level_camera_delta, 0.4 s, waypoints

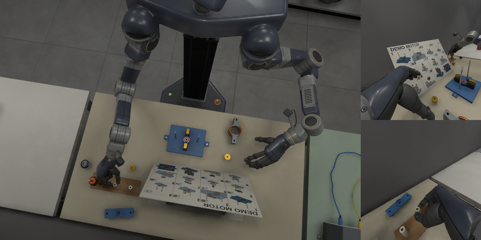R -281 1049 28, 24 78 -57, -92 0 -39, 3, tips 15 33 124, 16 57 126, 6 44 64, -10 41 57, -21 41 52. L 284 997 159, -62 78 6, 48 33 81, 96, tips 15 12 123, 21 -106 124, 4 -106 125, -13 -107 122, -28 -104 102. Base. Camera 2010, -1 96 27, 100 1 0

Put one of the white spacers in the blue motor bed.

R548433541500469500497t501512497i502488496m500501498r500502498l500501499 L500500500 B500500500
